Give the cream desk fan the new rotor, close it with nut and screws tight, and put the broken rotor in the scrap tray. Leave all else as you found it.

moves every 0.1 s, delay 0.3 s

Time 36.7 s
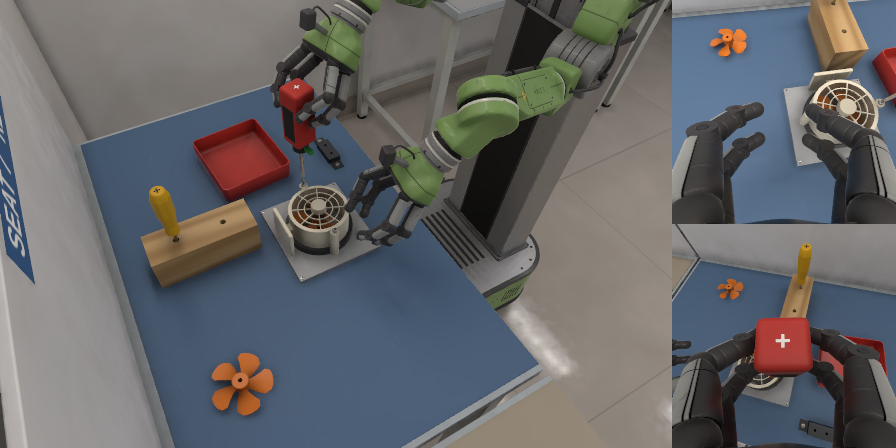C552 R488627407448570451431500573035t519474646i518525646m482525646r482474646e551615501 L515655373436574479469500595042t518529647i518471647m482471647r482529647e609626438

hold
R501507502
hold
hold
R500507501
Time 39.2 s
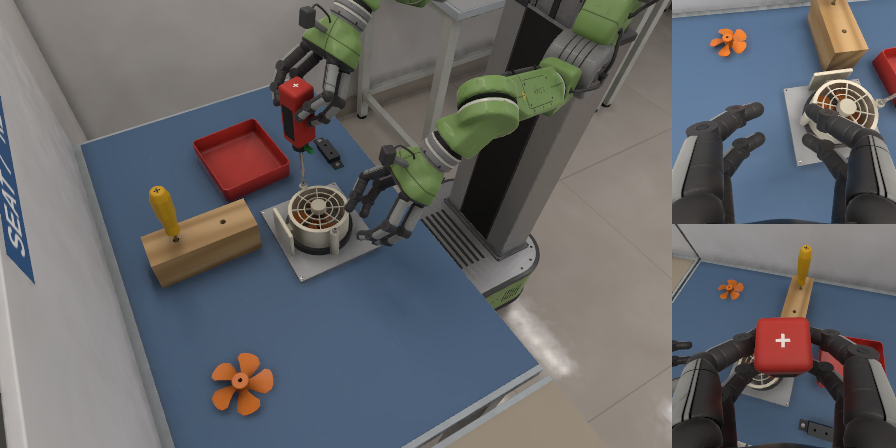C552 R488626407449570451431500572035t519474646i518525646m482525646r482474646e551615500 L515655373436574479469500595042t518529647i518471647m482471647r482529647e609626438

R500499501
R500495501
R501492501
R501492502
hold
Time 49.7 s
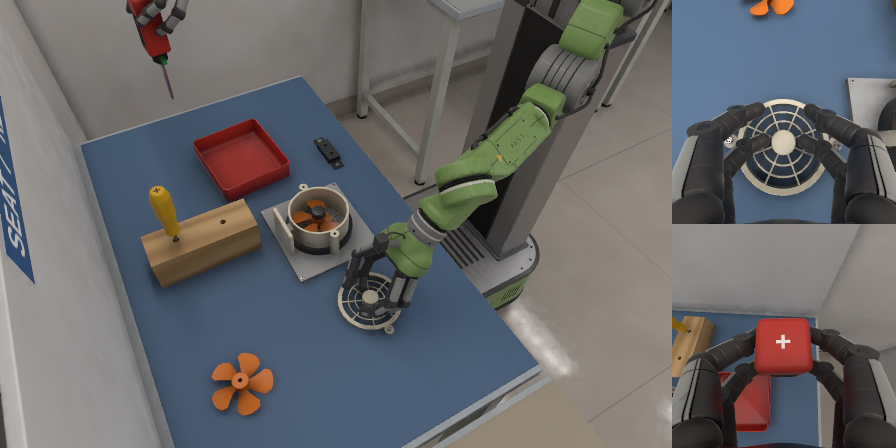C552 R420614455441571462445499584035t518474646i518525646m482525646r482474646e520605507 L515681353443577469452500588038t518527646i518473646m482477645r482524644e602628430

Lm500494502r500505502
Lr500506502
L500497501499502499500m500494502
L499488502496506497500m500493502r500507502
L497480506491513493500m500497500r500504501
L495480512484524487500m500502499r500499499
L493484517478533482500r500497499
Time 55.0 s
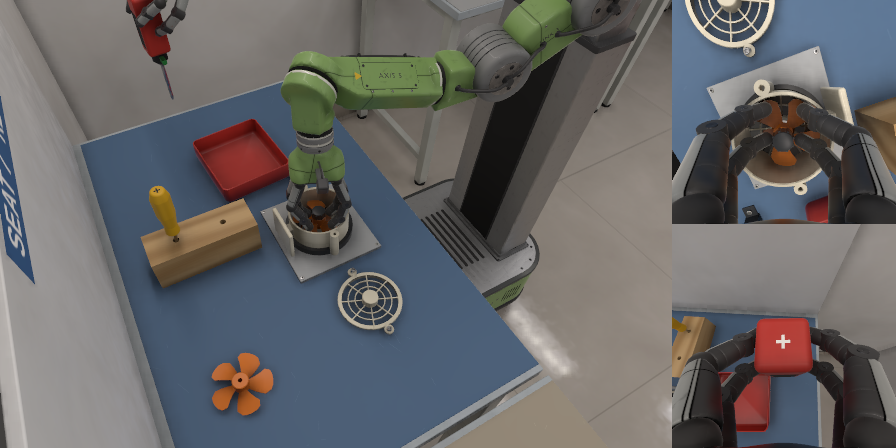C552 R420614455441571462445500584035t518474646i518525646m482525646r482474646e520605507 L496672389502598479401499487024t518520647i518480647m482480647r482520647e568617426

Lt500491496i500514493m500526488r500475488
Lt500498499i500503499m500519492r500482492
Lt500506502i500493503m500509497r500492497
Lt500509503i500488505m500503499r500497499
Lr500497499
L502499500500497500500t500501501i500498501m500509497r500491497
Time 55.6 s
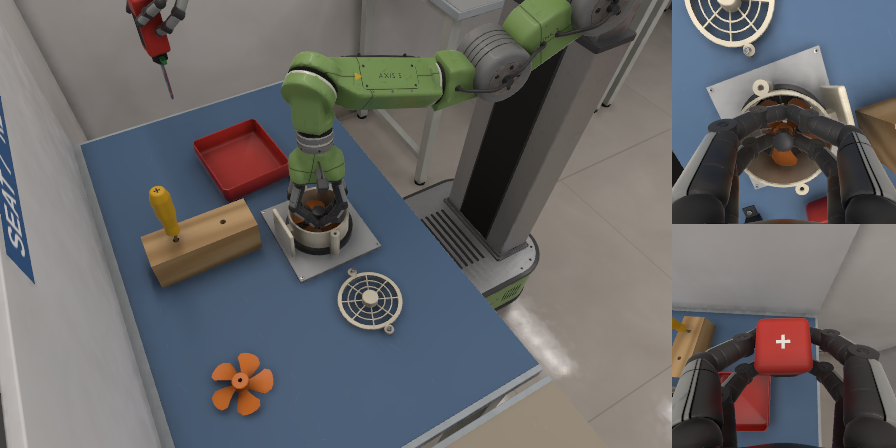C552 R420614455441571462445500584035t518474646i518525646m482525646r482474646e520605507 L496672389502598479401500487000t518508642i518496641m482483646r482517646e568617426

L503499500500490500500t500491497i500512495m500519493r500482493
L504499501500482500500t500483492i500523488m500529486r500472486
L504498501500476500500r500472487
L504498502501469500500t500494497i500508496m500524489r500476489
L505498502501461500500t500502501i500498501m500515494r500486495
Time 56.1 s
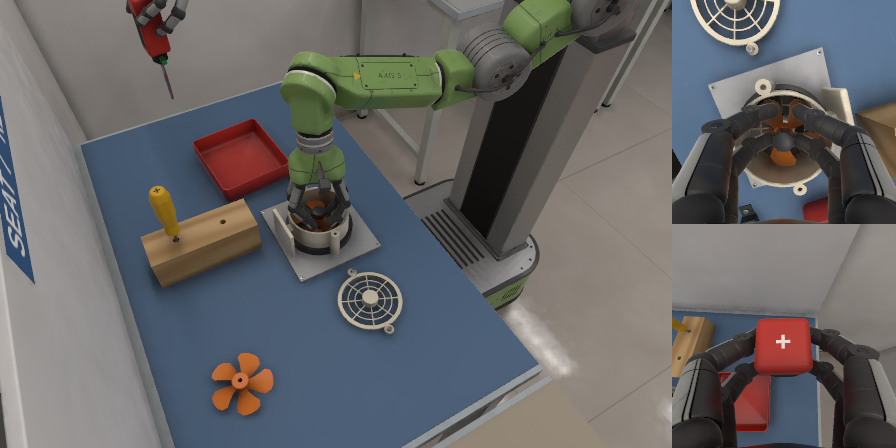C552 R420614455441571462445500584035t518474646i518525646m482525646r482474646e520605507 L496672389503598479401500483012t518515645i518487645m482482646r482518646e568617426

L505498504500454500500t500509503i500488504m500504498r500496499
L505498505500448500500t500509503i500488505m500503499r500498500
L505499506500445500500t500506502i500492503m500505498r500496499
L503499506500443500500t500495498i500506498m500515495r500486495
L502498507501443500500t500486494i500519491m500526489r500476489
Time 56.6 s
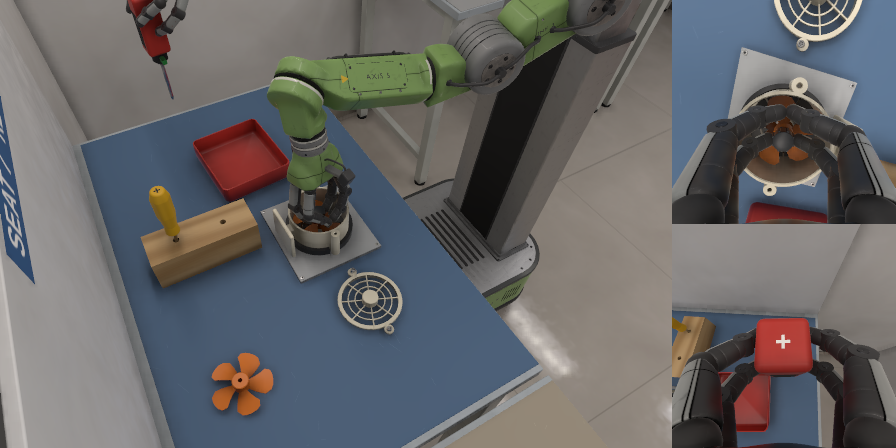C552 R420614455441571462445500584035t518474646i518525646m482525646r482474646e520605507 L499672391515598486434500425001t518510643i518493642m482482646r482517646e563611424

L500498507501442500500t500482491i500525486m500533483r500469484
L499499506500442500500t500488495i500517491m500530485r500472486e500492491
L497498505500442500500t500496498i500506497m500523489r500478490
L496499504500442500500t500503502i500497502m500514495r500488496
L495499503500443501500t500510504i500487505m500503499r500498500
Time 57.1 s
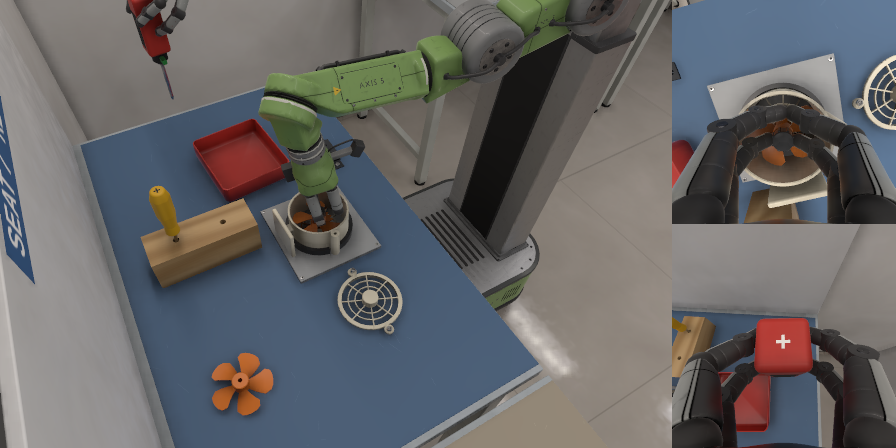C552 R420614455441571462445500584035t518474646i518525646m482525646r482474646e520605507 L500672395519598507534500406000t518507641i518496640m482482646r482516646e559603419

L495499501500443501500
L495499500500442500500t500503501i500496502m500509497r500491497
L495499498500442500500t500493497i500510496m500518493r500483493
L495499497500442501500t500485493i500521490m500527488r500474488e516507506
L496499496500443501500m500526488r500475488
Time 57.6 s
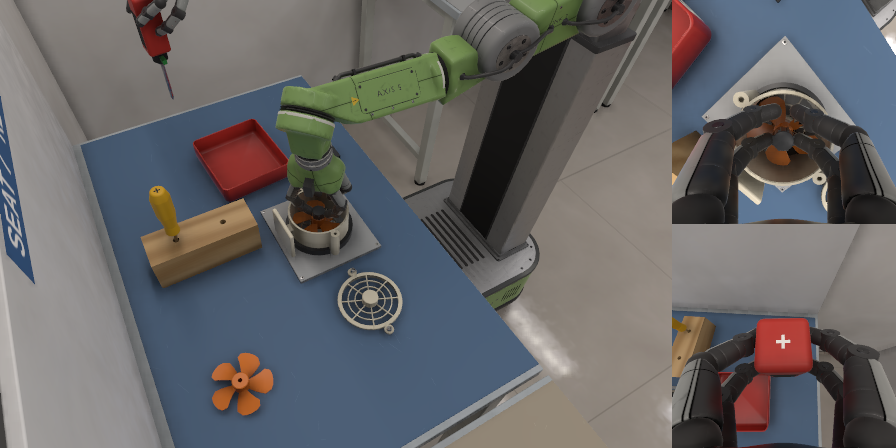C552 R420614455441571462445500584035t518474646i518525646m482525646r482474646e520605507 L496672398503598520599500486012t518515645i518487644m482481646r482518647e564601418

L497499494500443501500t500494497i500508496m500523489r500477489
L498499494500443500500t500500501i500500501m500516493r500484493
L499499493500443500500t500507503i500490504m500506498r500494498
L501499493499443500500t500509503i500488504m500503499r500497499
L502499493499443500500t500506502i500491503m500504499r500495499
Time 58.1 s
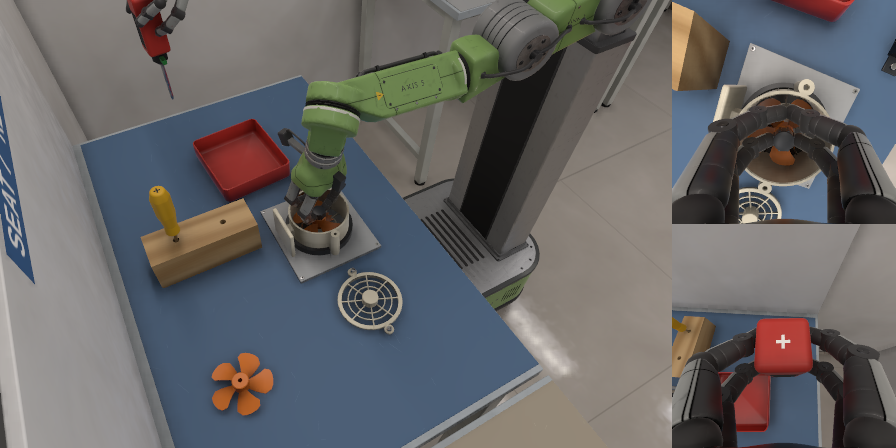C552 R420614455441571462445500584035t518474646i518525646m482525646r482474646e520605507 L493672396484598514566500575000t518508642i518496640m482483646r482517646e573603422

L504499494500443500500t500497499i500503499m500512496r500487496
L505499495500443500500t500489495i500515493m500521491r500478490
L505499496499451500500t500489495i500516493r500478490
L503499498499474500500t500500499i500502499m500511495r500487495
Lt500513504i500485505m500498500r500501500
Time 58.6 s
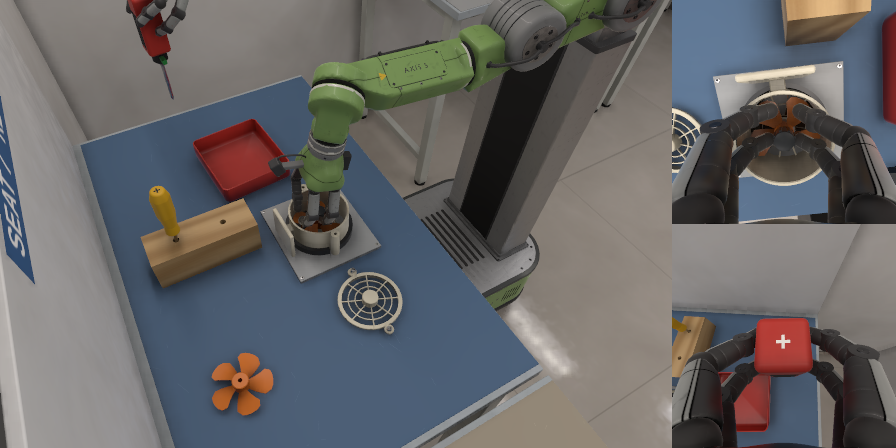C552 R420614455441571462445500584035t518474646i518525646m482525646r482474646e520605507 L492672391481598492455499589012t518515645i518487644m482483646r482519646e575602426

Lt500517505i500478506m500492501r500507501
Rt500530486i501458478m501459479r501542479 Li500482505m500491501r500508501
Li500490502m500492500r500508500
Lt500502500m500497500r500503500
hold
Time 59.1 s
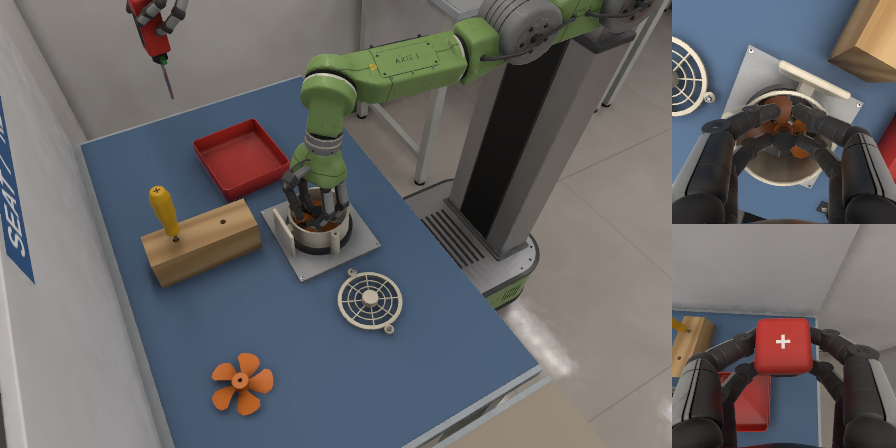C552 R420614455441571462445500584035t518474646i518525646m482525646r482474646e520605507 L493672390487598483421500561019t518519645i518484645m482481646r482520646e574600427

Li500497500r500499500
hold
Lt500501500
Li500497501
hold
L501499501500509500500
Re499498499 L499499503500531500500i500497501e504508498
L498499504500549500500
L499499505500556500500i500498500
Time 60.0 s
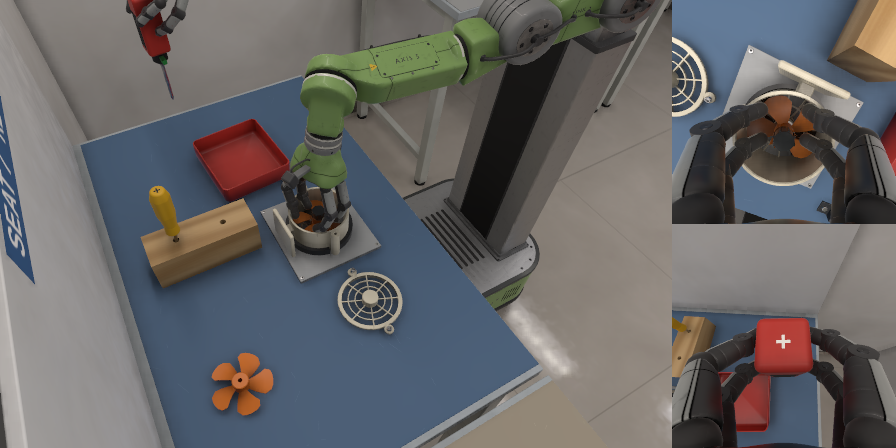C552 R420614455441571462445500584035t518474646i518525646m482525646r482474646e520605507 L493672390487598484421500561034t518525646i518476646m482474646r482526646e574600427

L499499506500557501500
L501500506501557501500
L502499506501557500500
L503498506500557500500
L504499506500557500500i500501500
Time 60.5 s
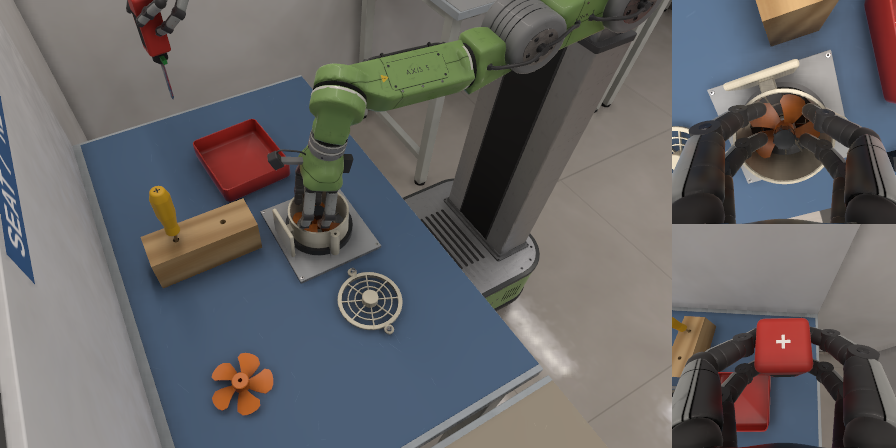C552 R420614455441571462445500584035t518474646i518525646m482525646r482474646e520604507 L492672393479598498494500600036t518526646i518474647m482474646r482526646e576603425

L506499505500557500500
L507499504500557500500
L508499502500556500500i500501500
L508499501500556500500
L508498500500557500500
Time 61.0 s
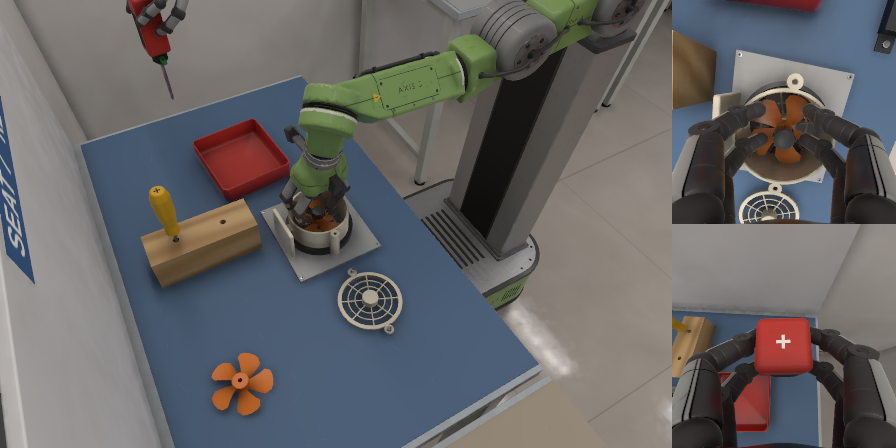C552 R420614455441571462445499584035t518474646i518525646m482525646r482474646e520604507 L493672397489598518585500552036t518526646i518474647m482474646r482526646e570602420

L508498498500557500500
L507499497500557500500
L506499496500557500500
L505499495500556500500
L504499494499556500500
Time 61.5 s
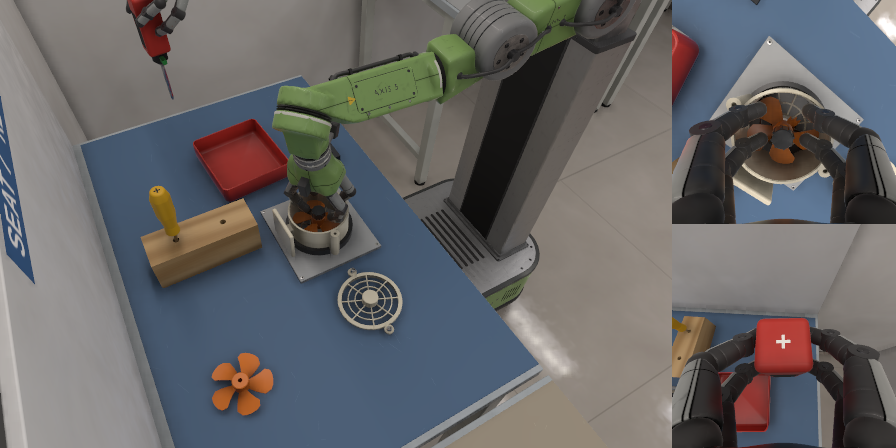C552 R420614455441571462445499584035t518474646i518525646m482525646r482474646e520604507 L498672397510598518586501450035t518526646i518474647m482474646r482526646e562601417

L503499494499557501500
L501500494500557500500
L500500494500557500500
L498499494500557501500
L497500495499556501500
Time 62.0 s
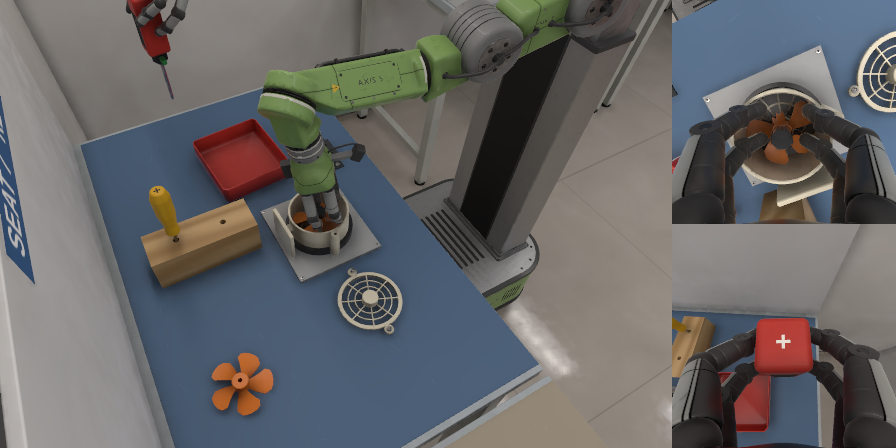C552 R420614455441571462445500584035t518474646i518525646m482525646r482474646e520604507 L500672393520598502507500400035t518525646i518474647m482474646r482526646e560605421

L497499496499554500500
L497499498499549500500
L497499499500537500500t500497501i500504500m500504500r500496500
L499500500500519500500t500491500i500505500m500510500r500490500
Lt500495500i500505500m500506500
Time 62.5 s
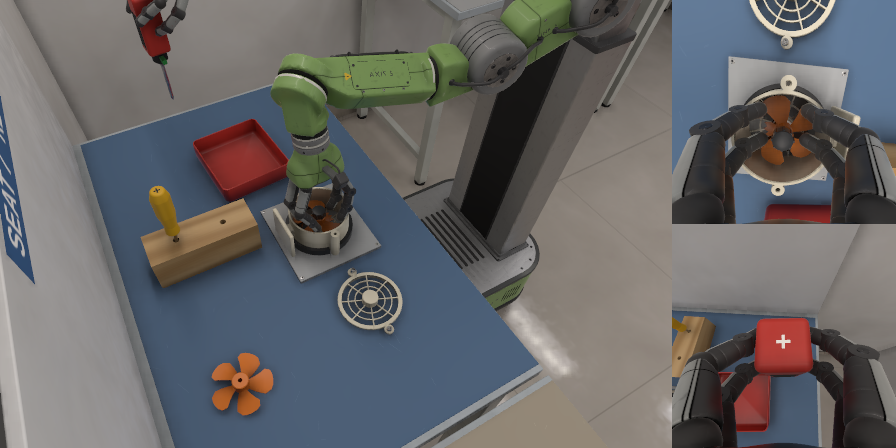C552 R420614455441571462445500584035t518474646i518525646m482525646r482474646e520604507 L498672390509598482411500454034t518525646i518475647m482474646r482526646e565613425

Lt500494500i500505500m500505500r500495500
Li500505500m500500499r500501500
Lt500499499i500502499m500503499r500497499
Ri501458478m501459479r501541480 Lt500497498i500506497m500508497r500491497
Lt500494497i500510496m500513496r500486495
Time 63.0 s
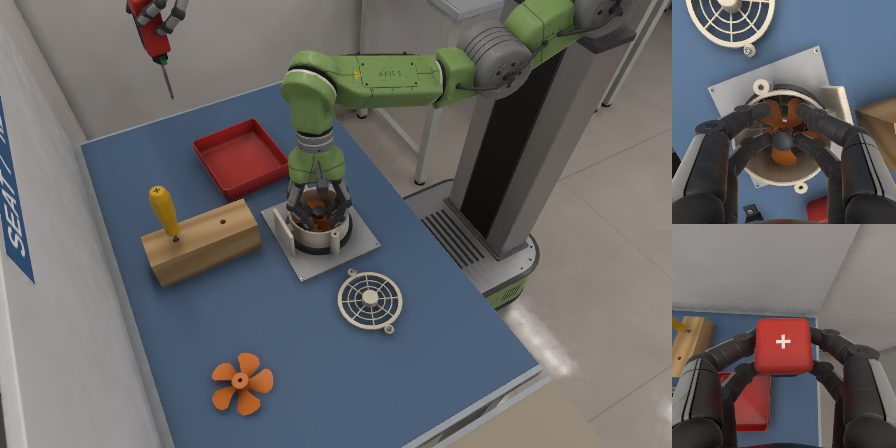C552 R420614455441571462445500584035t518474646i518525646m482525646r482474646e520604507 L496672389503598480401500487023t518519647i518479647m482480647r482519647e568616426

Lt500493497i500510496m500514495r500486495
hold
Li500503499
hold
hold
